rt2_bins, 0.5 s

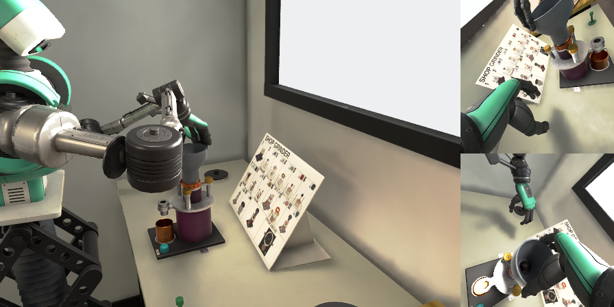R 422 3 291, -2 3 -100, 74 67 1, 96, tips 14 -12 123, 20 106 124, 4 104 126, -13 99 122, -28 100 105. L 483 210 193, 0 0 -100, -50 87 0, 60, tips 15 -9 124, 24 -84 125, 7 -84 125, -10 -40 66, -21 -39 60. Base. Camera 172 -972 651, 34 87 -35, 93 -37 -2

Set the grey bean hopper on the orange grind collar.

0 127 128 122 128 128 128 23 128 128 128 128 128 128 128 128 128 128 128 128 128 128 128 128 128 128 128 128 128 96 128 128 128 128 128 128 128 128 128 128 128 128 128 128 128 128 128 128
